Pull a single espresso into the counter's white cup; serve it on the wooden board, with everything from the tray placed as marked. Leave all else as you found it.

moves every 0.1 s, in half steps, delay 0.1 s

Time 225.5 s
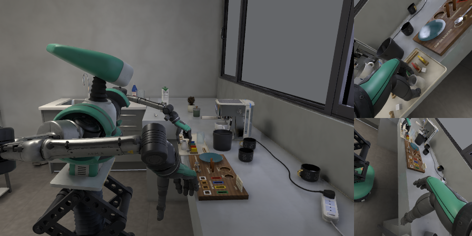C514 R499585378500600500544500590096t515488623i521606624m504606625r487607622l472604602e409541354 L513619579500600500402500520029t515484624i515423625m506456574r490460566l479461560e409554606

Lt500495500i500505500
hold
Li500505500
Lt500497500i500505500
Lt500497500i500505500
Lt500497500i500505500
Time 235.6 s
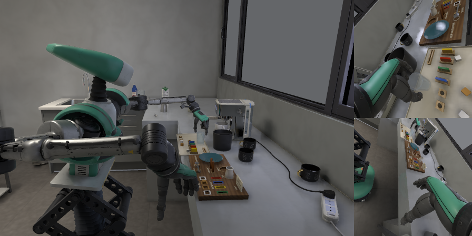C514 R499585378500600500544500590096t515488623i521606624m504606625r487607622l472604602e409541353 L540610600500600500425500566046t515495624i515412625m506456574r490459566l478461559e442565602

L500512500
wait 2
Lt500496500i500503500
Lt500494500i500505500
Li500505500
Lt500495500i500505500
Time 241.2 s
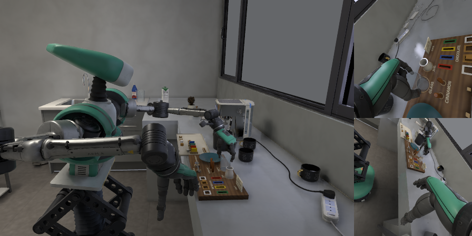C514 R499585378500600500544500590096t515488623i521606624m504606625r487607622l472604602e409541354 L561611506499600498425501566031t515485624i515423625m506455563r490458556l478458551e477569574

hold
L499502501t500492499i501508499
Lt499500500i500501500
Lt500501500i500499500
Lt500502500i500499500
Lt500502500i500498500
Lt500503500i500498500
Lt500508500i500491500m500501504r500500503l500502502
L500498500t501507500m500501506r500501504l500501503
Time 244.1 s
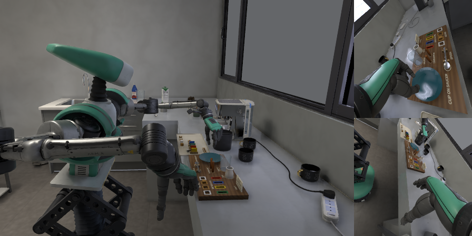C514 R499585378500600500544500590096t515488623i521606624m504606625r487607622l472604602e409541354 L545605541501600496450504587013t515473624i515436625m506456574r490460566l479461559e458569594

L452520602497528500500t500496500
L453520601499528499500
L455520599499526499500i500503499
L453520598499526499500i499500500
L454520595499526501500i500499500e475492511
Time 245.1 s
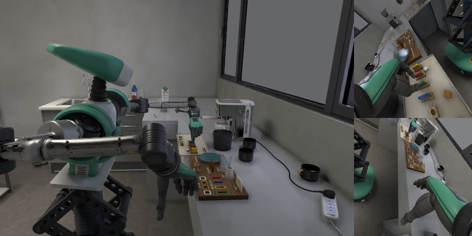C514 R499585378500600500544500590096t515488623i521606624m504606625r487607622l472604602e409541354 L526616582501600492488508599008t515470624i516437625m506456574r490460566l479461559e444569601

L500500500
hold
L501500499
L500512500
L500524500
L499530501
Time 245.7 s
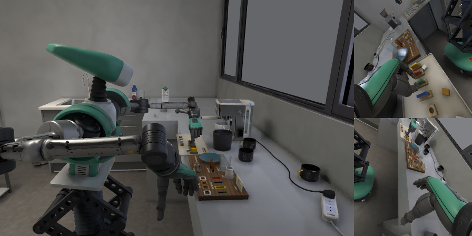C514 R499585378500600500544500590096t515488623i521606624m504606625r487607622l472604602e409541354 L526618582501600492488508599008t515470624i516437625m506456574r490460566l479461559e444570601

L499528501
L500516500
hold
hold
hold
Lt500496500i500505500
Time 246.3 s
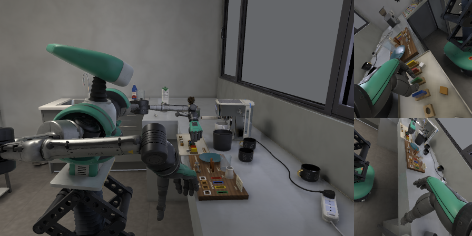C514 R499585378500600500544500590096t515488623i521606624m504606625r487607622l472604602e409541354 L526622582501600492488508599008t515470624i516437625m506456574r490460566l479461559e445571600

hold
Lt499496500i500505500
Lt500496500i501505500
Lt500496500i501505500
Lt500496500i501506500
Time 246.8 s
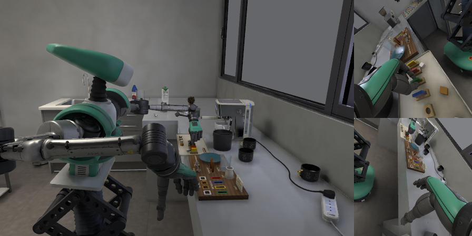C514 R499585378500600500544500590096t515488623i521606624m504606625r487607622l472604602e409541354 L526622582501600492488508599000t515465624i516444626m506456574r490460566l479461559e445571600

Lt500499499i500503499
Lt501495498i501506497m500500499r500500499
Lt501490496i502510495m500500497r500500497l500500498
Lt501487496i502510495l501500497
L499490501m500500497r500500497
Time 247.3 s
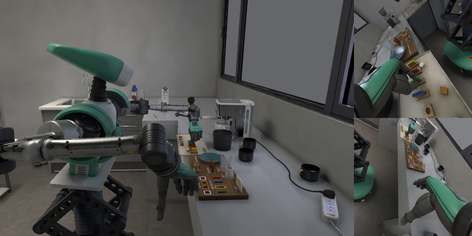C514 R499585378500600500544500590096t515488623i521606624m504606625r487607622l472604602e409541354 L526622582501600492488508599000t515463624i517446625m506456572r490460563l479461558e445571600

L500470500t501489497i501511496m500500497r500500497l501499497
L500448500m500500497
L500432500m500500497r500500497l500500498
L500422497i502512496m500500497r500499497l500500498
L502420490
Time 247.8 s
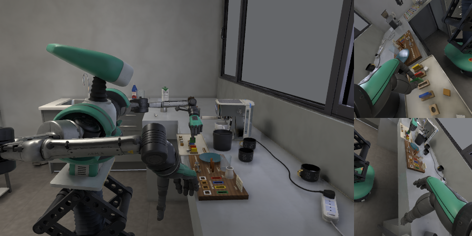C514 R499585378500600500544500590096t515488623i521606624m504606625r487607622l472604602e409541354 L526609582501600492488508599000t515463624i516446626m506456567r490460559l479461554e444568601

L504426472m500500497r500499498l500499498
L510438445e511482498
L516458422
L518478403m500499498r500499499l500499499
L520494393
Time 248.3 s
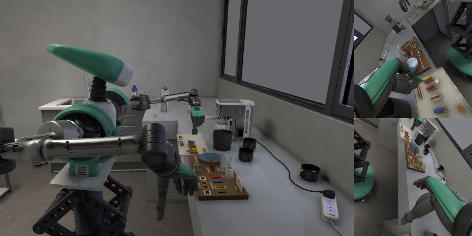C514 R499585378500600500544500590096t515488623i521606624m504606625r487607622l472604602e409541354 L528595567501600493488507599000t515463624i516446626m506455564r490459557l478459552e448565600

L519502389
L520508388r499499499l500499499
L520508388e538506477
L520508388
L519506389
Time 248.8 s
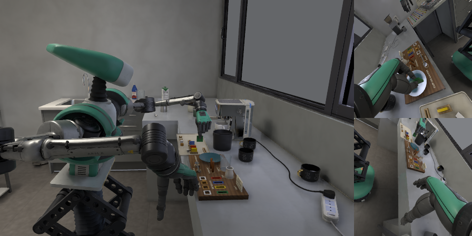C514 R499585378500600500544500590096t515488623i521606624m504606625r487607622l472604602e409541353 L534597538501600493488507599000t515463624i516446626m506455563r490458556l478458551e458567594

L520510388
L522508389
L522506389e551502455
L520506388
L519508389
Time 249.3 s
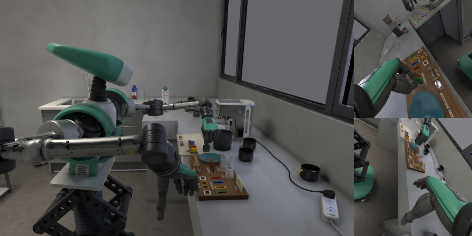C514 R499585378500600500544500590096t515488623i521606624m504606625r487607622l472604602e409541353 L539599509500600493488507599000t515463624i516446626m506455563r490458556l478458551e471569582

L519508389
L520506388
L520508388e545494427
L520508391
L520508393
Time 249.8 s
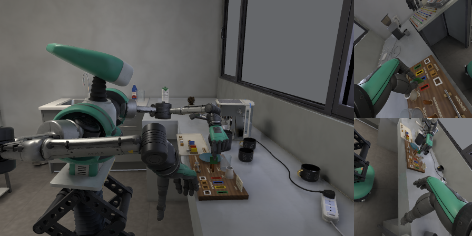C514 R499585378500600500544500590096t515488623i521606624m504606625r487607622l472604602e409541353 L544601480500600493488507599000t515463624i516446626m506455563r490458556l478458551e484569563

L519514398
L518520403
L516532422
L510546445
L506554473e503516476
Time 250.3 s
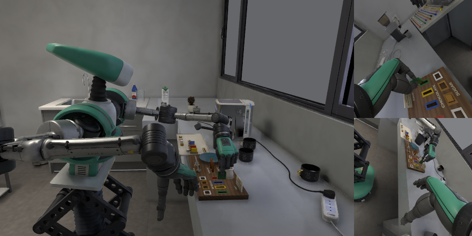C514 R499585378500600500544500590096t515488623i521606624m504606625r487607622l472604602e409541353 L548608458500600493487507599000t515463624i516446626m506455563r490458556l478458551e489571544

L502554490500498500500
L500540500
hold
hold
L500498500
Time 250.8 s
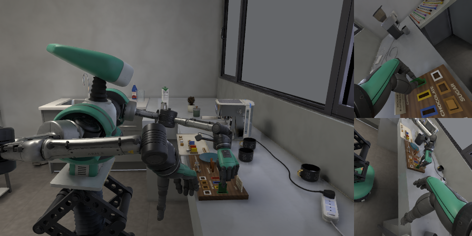C514 R499585378500600500544500590096t515488623i521606624m504606625r487607622l472604602e409541354 L548617457500600493487507599000t515463624i516446626m506455563r490458556l478458551e489574543

hold
hold
L499500501500500497500
L497502500500500492500
L496502498502500485500t503490497r500499500
L496502498504498480500
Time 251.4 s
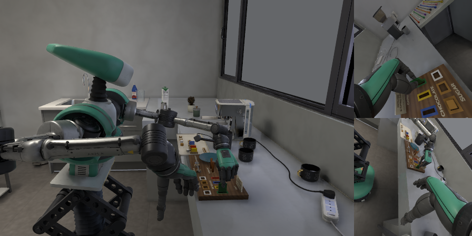C514 R499585378500600500544500590096t515488623i521606624m504606625r487607622l472604602e409541354 L548617456504600493487508599000t515463624i516446626m506455563r490458556l478458551e488574544

L496502501504498483500
L497504500501500489500
L500504500
L499506499
L497506500501500501500
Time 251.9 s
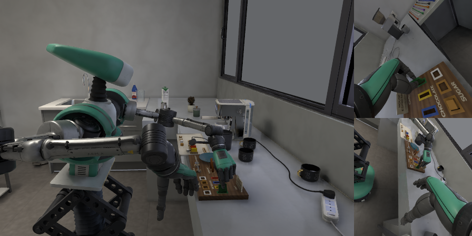C514 R499585378500600500544500590096t515488623i521606624m504606625r487607622l472604602e409541354 L548618456514599494487507599000t516463624i516446626m506455563r490457556l478458551e488574548

L496506501501500504500
L499504501500500508500
L503502500499500511500t501489497i502511496
L504502499499500514500
L506502500499500514500
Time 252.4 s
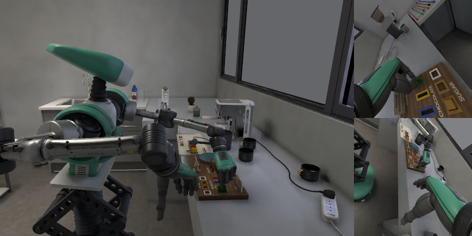C514 R499585378500600500544500590096t515488623i521606624m504606625r487607622l472604602e409541354 L548619456506600495486506599000t515463624i516446626m506455563r490457556l478458551e488575545

L506506500498500510500
L503508500
L500510500
L500508500
L500508500
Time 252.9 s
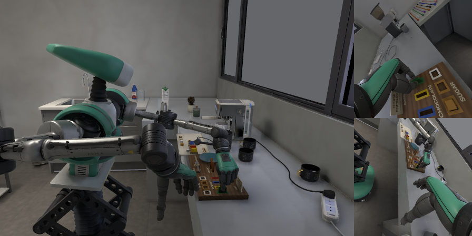C514 R499585378500600500544500590096t515488623i521606624m504606625r487607622l472604602e409541354 L549621456502600494486507599000t515463624i516446626m506455563r490457556l478458551e488576543

hold
hold
L500500500
hold
hold
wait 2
